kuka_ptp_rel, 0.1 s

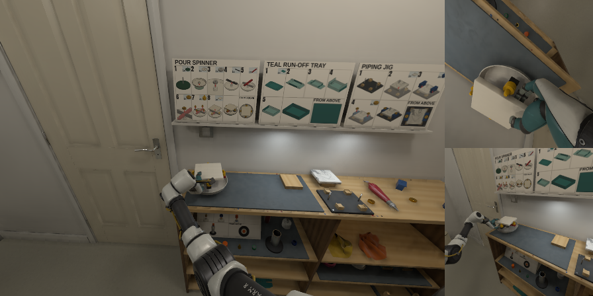R joints 46 2 61 -32 -70 -140, 686 -395 112, 74 -67 -10, -12 1 -99, 36, tips 14 21 124, 24 72 126, 6 72 125, -10 41 62, -22 40 57. Torso joints 345. Base. Head -38 24. Camera 86 -60 618, 71 -56 -44, -61 -79 2

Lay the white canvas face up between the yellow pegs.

PTP_REL {A1 -1.18, A2 -0.39, A3 2.21, A4 -0.21, A5 -0.98, A6 -0.40}
GRIP(35.6)
SET_little({little_x -0.3, little_y -0.1, little_z 1.1})
